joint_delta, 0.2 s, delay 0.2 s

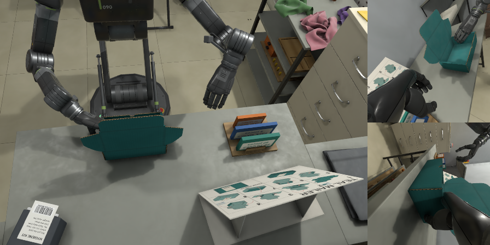R joints 31 23 -23 97 57 -56 -80, 576 -106 830, 70 9 -71, 1 99 13, 6, tips 16 48 123, 21 68 125, 4 70 125, -12 73 121, -28 77 109. L joints 47 41 -8 101 66 -96 -13, 514 300 979, 4 -4 -100, -79 61 -6, 30, tips 15 -24 125, 21 -69 125, 4 -69 126, -13 -70 122, -28 -72 109. Torso joints 255. Base. Camera 1074 31 1800, -49 16 -86, 16 98 9

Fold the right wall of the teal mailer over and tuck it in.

R497500500501498506496494t500511494i500495498m500497499r500499500l500500500 L544517494350412563502501t500500500i500500500m500500500r500500500l500500500 B500500500
